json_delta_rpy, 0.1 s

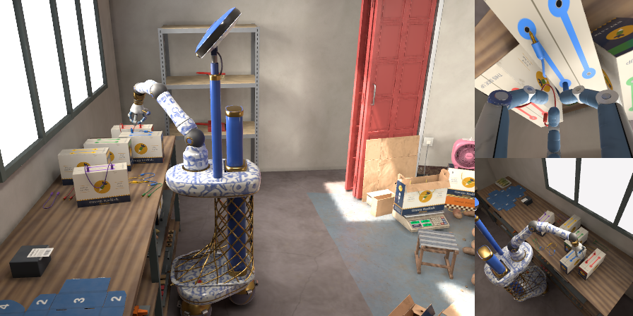R 459 -471 246, 22 -15 -96, 87 48 12, 20, tips 0 -18 132, 16 9 133, -16 9 132. Base. Camera -35 2240 1039, -6 -93 -36, -100 7 -1

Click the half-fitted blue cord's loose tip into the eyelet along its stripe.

{"arm": {"position": {"x": -7.8, "y": 0.1, "z": -0.8}, "rotation": {"roll": 0.9, "pitch": 1.1, "yaw": 3.3}}}
